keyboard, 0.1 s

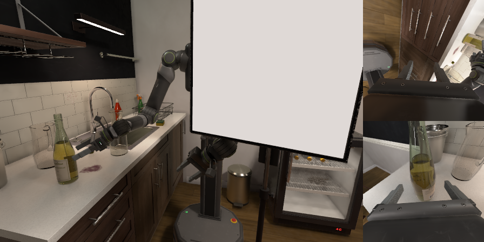R -451 324 763, -84 42 -35, -38 0 93, 110. L 13 388 686, -65 69 32, -73 -68 0, 55. Camera 1359, 0 24 97, 100 1 0

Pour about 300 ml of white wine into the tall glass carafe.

R> a7 f4 s3 x6
